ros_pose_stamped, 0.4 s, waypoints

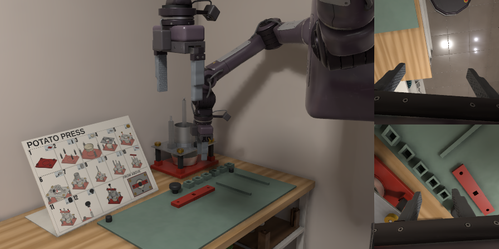R 493 -344 129, 4 -3 -100, -49 87 -5, 54. L 378 278 482, 0 0 -100, -78 62 0, 110. Base. Camera 144 993 615, 28 -92 -26, -96 -29 -1
right_pose: {position: {x: 0.4933, y: -0.3442, z: 0.1293}, orientation: {x: -0.253, y: 0.967, z: -0.019, w: 0.018}}
right_gripper: {position: 0.0536}
left_pose: {position: {x: 0.3776, y: 0.2781, z: 0.4824}, orientation: {x: -0.434, y: 0.901, z: 0.000, w: 0.000}}
left_gripper: {position: 0.1100}
base: {forward: 0.0000, left: 0.0000, turn_left: 0.000}

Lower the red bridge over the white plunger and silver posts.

right_pose: {position: {x: 0.4703, y: -0.2745, z: 0.0690}, orientation: {x: -0.405, y: 0.914, z: -0.001, w: 0.001}}
left_pose: {position: {x: 0.3773, y: 0.2788, z: 0.4823}, orientation: {x: -0.434, y: 0.901, z: -0.001, w: 0.000}}
base: {forward: 0.0000, left: 0.0002, turn_left: 0.000}
